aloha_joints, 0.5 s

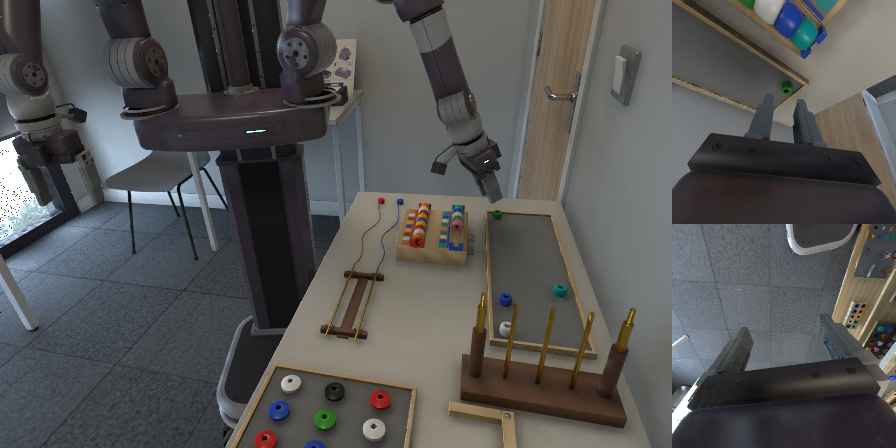R joints 17 1 38 118 0 23 -17, 316 -266 204, 0 0 -100, 0 100 0, 94. L joints 70 11 79 69 -93 12 122, 153 580 80, -8 41 -91, -98 -20 -1, 30. Torso joints 778. Base. Camera 1039 290 519, -87 -6 -49, -3 100 -8
[1.221, 0.185, 1.376, 1.212, -1.618, 0.215, 2.127, 0.32, 0.295, 0.018, 0.656, 2.063, -0.001, 0.406, -0.294, 1.00, 0.778, 0.000, 0.000, 0.000]

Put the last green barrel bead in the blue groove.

[1.251, 0.079, 1.666, 0.990, -1.965, 0.227, 2.344, 0.32, 0.296, 0.043, 0.601, 2.097, 0.001, 0.403, -0.296, 1.00, 0.775, 0.000, 0.000, 0.000]
